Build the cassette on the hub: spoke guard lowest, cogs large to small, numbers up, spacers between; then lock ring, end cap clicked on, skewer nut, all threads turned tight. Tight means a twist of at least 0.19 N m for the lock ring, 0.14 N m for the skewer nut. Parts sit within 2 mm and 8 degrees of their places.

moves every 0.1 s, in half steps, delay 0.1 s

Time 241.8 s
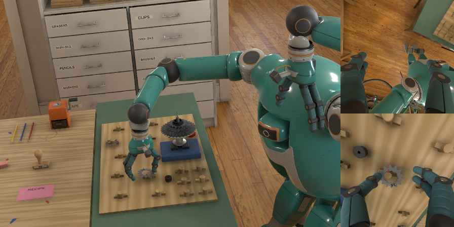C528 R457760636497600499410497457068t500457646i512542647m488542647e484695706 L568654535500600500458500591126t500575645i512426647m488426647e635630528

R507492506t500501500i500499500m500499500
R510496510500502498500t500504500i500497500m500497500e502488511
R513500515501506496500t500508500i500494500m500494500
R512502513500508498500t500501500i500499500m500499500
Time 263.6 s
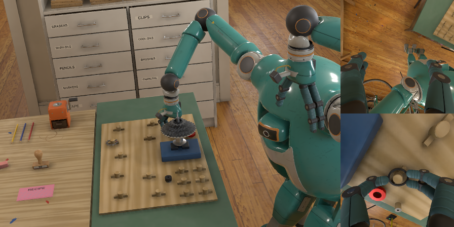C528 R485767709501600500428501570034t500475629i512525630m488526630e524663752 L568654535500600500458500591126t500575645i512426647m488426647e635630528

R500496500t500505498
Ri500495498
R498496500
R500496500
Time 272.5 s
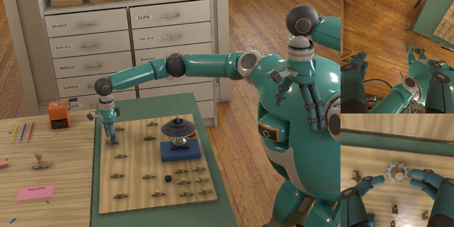C528 R422762700501600499475501597051t500466631i512533633m488534633e492698724 L568654535500600500458500591126t500575645i512426647m488426647e635630528

hold
hold
R498502500500496500500
R496506501500492500500
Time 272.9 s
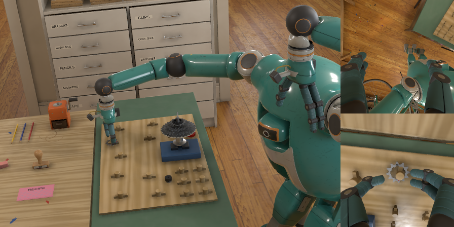C528 R422763700500600499475501597051t500466631i512533633m488534633e492698724 L568654535500600500458500591126t500575645i512426647m488426647e635630528

R498512500
R500514500
R500514500
R500510500
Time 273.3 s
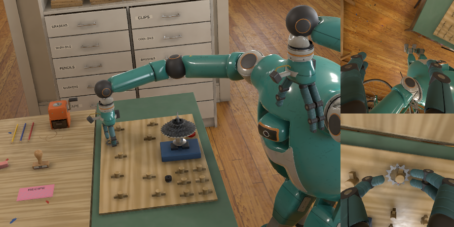C528 R422765700500600499471501596051t500466631i512533633m488534633e492699724 L568654535500600500458500591126t500575645i512426647m488426647e635630528

R500508500
R500506500
R500504500
hold
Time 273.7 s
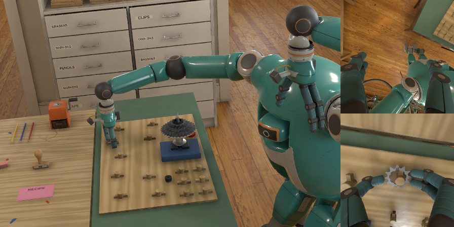C528 R421767700500600499472501596051t500466631i512533633m488534633e492700723 L568654535500600500458500591126t500575645i512426647m488426647e635630528

Rt500504498i500496498m500496498
Rt500511498i500489498m500489498
Rt500502499i500499500m500499500
Rt500498499i500501499m500500499
Rt500504498i500498498m500498498
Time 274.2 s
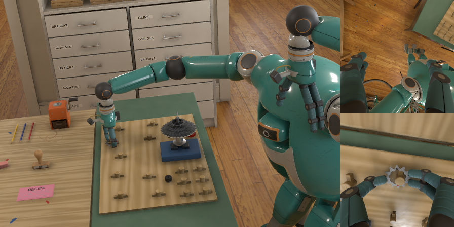C528 R421767700500600499472501596041t500470631i512529632m488529632e492700723 L568654535500600500458500591126t500575645i512426647m488426647e635630528

Rt500507498i500495498m500496498
Rm500496499
Rt500507498m500496499
Rt500505498
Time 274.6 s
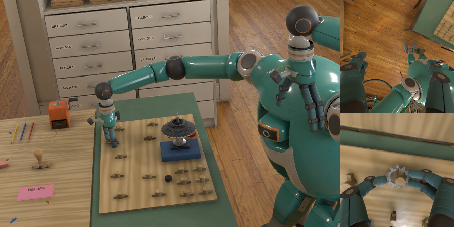C528 R421767700500600499472501596041t500471630i512529630m488529630e492700723 L568654535500600500458500591126t500575645i512426647m488426647e635630528

R500500502
R500498502
R500496500
R500494500
hold
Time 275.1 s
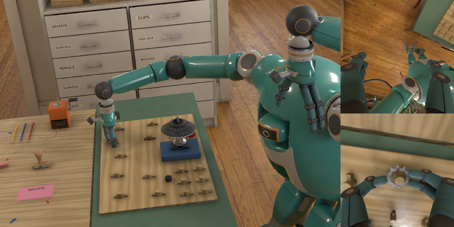C528 R421766700500600499472501596041t500471630i512529631m488529631e492700723 L568654535500600500458500591126t500575645i512426647m488426647e635630528

hold
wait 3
R500486500
R500466498500498500500
R509438496500490500500e505464515
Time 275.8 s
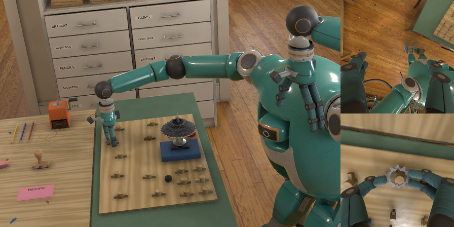C528 R422765700500600499471501596041t500471630i512529631m488529631e492699724 L568654535500600500458500591126t500575645i512426647m488426647e635630528

R522420492500478500500
R546412485500466500500
R566414477500454500500
R579418476500450500500
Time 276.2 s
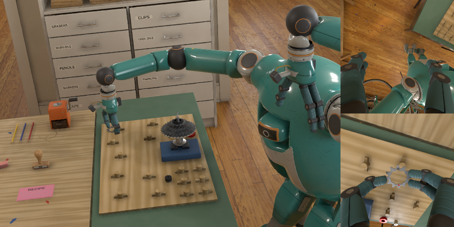C528 R427749698500600499457500590041t500471630i512529631m488529631e495691730 L568654535500600500458500591126t500575645i512426647m488426647e635630528

R588424471498450498500
R592430470498448498500
R594436469498448498500
R597440467498448498500
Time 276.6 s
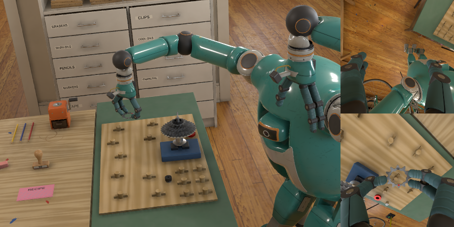C528 R446732692499600500425499567041t500471630i512529631m488529631e503680740 L568654535500600500458500591126t500575645i512426647m488426647e635630528

R599444466498448498500
R604454465498450498500
R606464463498450498500
R606484463498450498500
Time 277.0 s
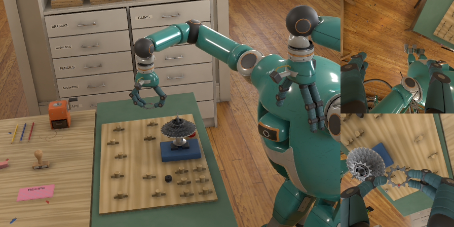C528 R468720685499600500406499533041t500471630i512529631m488529631e511671745 L568654535500600500458500591126t500575645i512426647m488426647e635630528

R599506466498452498500
R575532475498462498500
R546552483498474498500
R522558492500486498500
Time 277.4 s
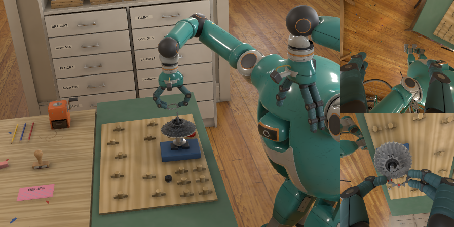C528 R489721678500600500400500499040t500472630i512529631m488529631e515667747 L568654535500600500458500591126t500575645i512426647m488426647e635630528

R507550497500494498500
R500534500
R500520500
hold
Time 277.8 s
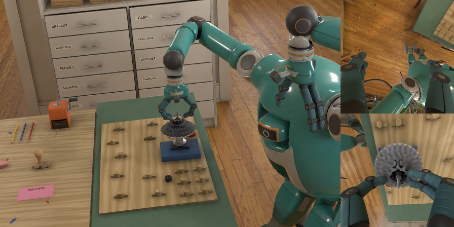C528 R492732677501600501400501493040t500472629i512529631m488529631e514669747 L568654535500600500458500591126t500575645i512426647m488426647e635630528

hold
R500500500
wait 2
R498504500497500504500
R498506500
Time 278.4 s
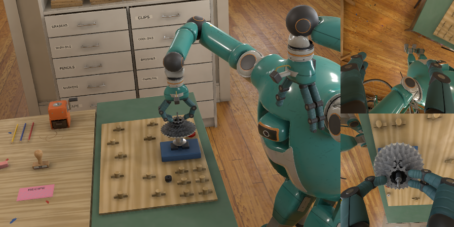C528 R492733677501600500400501493040t500472629i512529631m488529631e514669748 L568654535500600500458500591126t500575645i512426647m488426647e635630528

R500504498498500502500
hold
R502500500
R504500503
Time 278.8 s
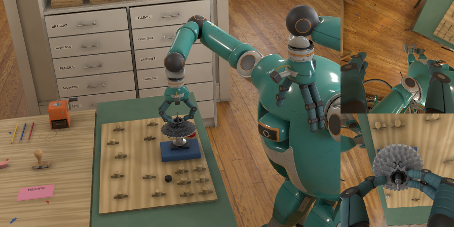C528 R491734677499600499400499493040t500472629i512529631m488529631e515668748 L568654535500600500458500591126t500575645i512426647m488426647e635630528

R499500504
R496500501
R496502497
R499502494
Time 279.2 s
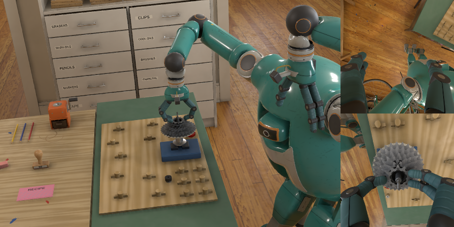C528 R491734677499600499400499493040t500472629i512529631m488529631e516668748 L568654535500600500458500591126t500575645i512426647m488426647e635630528

R503500496t500505498i500497499m500497500
R504500499
R502502502
R497502504
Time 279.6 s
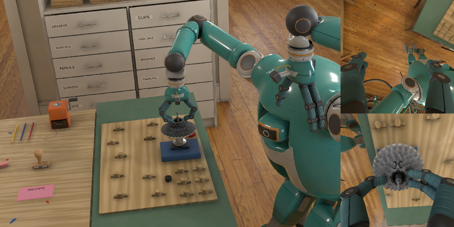C528 R492734677499600499400499493040t500472629i512529631m488530631e515668748 L568654535500600500458500591126t500575645i512426647m488426647e635630528

R496500501
R496500497
R498502498
R500502498t500504499i500498499m500497499
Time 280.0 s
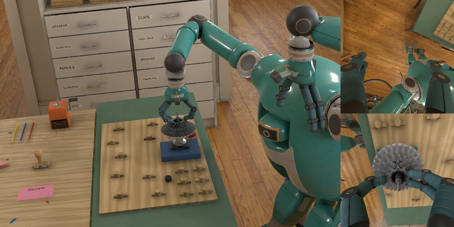C528 R491734677499600499400499493040t500472629i512529631m488529631e515668748 L568654535500600500458500591126t500575645i512426647m488426647e635630528

Rt500501500i500499500m500499500
R500500500t500499500i500501500m500501500
Rt500498500i500503500m500502500
R500498500t500496500i500504501m500504502
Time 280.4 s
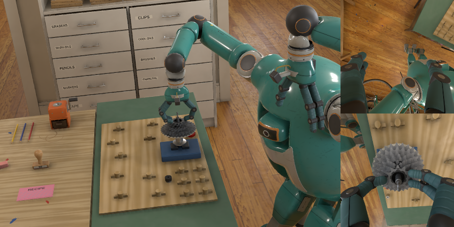C528 R491734677499600499400499493041t500471629i512529631m488529631e515668748 L568654535500600500458500591126t500575645i512426647m488426647e635630528

R500492500t500496501i500505502m500505503
R500486500t500496502i500503502m500503502
R500484500
R500484500
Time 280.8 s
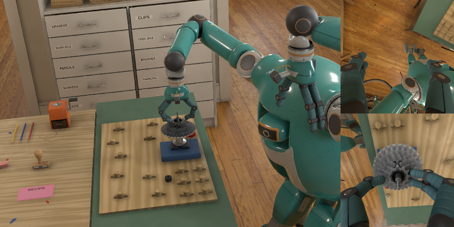C528 R491732677499600498400499493049t500467630i512533633m488534633e515668748 L568654535500600500458500591126t500575645i512426647m488426647e635630528

hold
R500498500
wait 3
Rt500496502i500503501m500503501
Rt500480507i500519507m500519507
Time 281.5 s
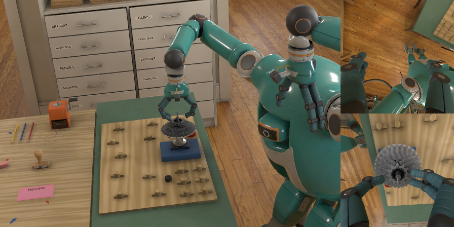C528 R492730677499600499400499493051t500466631i512534633m488534633e516667748 L568654535500600500458500591126t500575645i512426647m488426647e635630528

Rt500458506i500544507m500544507
Rt500444495i500559496m500559496
Rt500452488i500550488m500550488
hold
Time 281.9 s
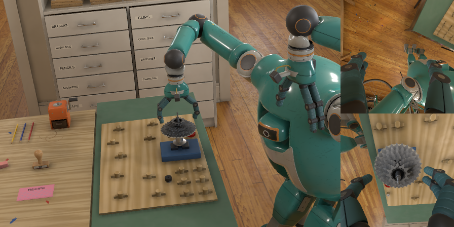C528 R492730677499600499400499493126t500428639i512574641m488574641e516667748 L568654535500600500458500591126t500575645i512426647m488426647e635630528

Rt500487492
hold
hold
R500492500
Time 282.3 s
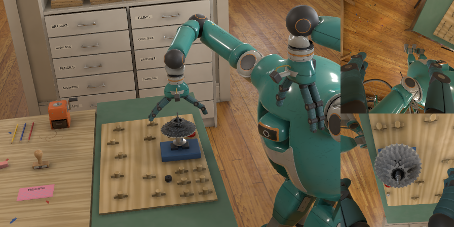C528 R492730677499600499400499493126t500399626i512602629m488602629e516667748 L568654535500600500458500591126t500575645i512426647m488426647e635630528

R500484500t500504504i500495503m500495503
R500474500500494500500t500512510i500487508m500487508
R500464500500486500500t500512510i500487508
R500456500500472500500t500512510i500488508m500489507
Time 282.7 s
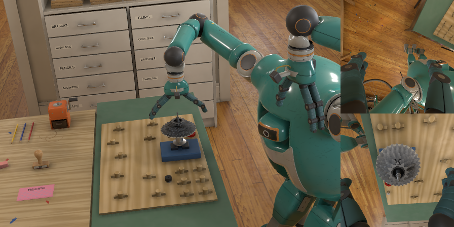C528 R492727677499600499400499491126t500402629i512597632m488597632e516666748 L568654535500600500458500591126t500575645i512426647m488426647e635630528

R500450502500460502500t500511508i500490507m500490506
R501452506500456502500t500512508i500488508m500486509
R503458515500456500500t500513507i500487508m500487508
R508466528502456500500t500511505i500487506m500488506
